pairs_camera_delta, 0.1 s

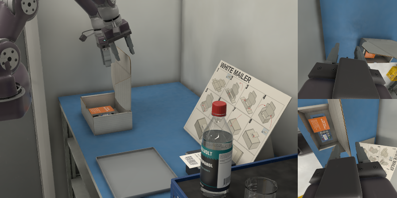R -92 -171 1597, 28 80 53, 89 -43 18, 50. L -185 -162 1887, 16 95 28, 27 23 -93, 50. Base. Camera 1494, -1 -93 -37

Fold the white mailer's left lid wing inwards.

R: position x=+2 y=+17 z=+7 rotation rx=-0.1 ry=-0.1 rz=-0.5 | L: position x=+1 y=+7 z=+4 rotation rx=-0.6 ry=-4.6 rz=-1.2 | base forward=+0 left=+0 turn_left=+0.0
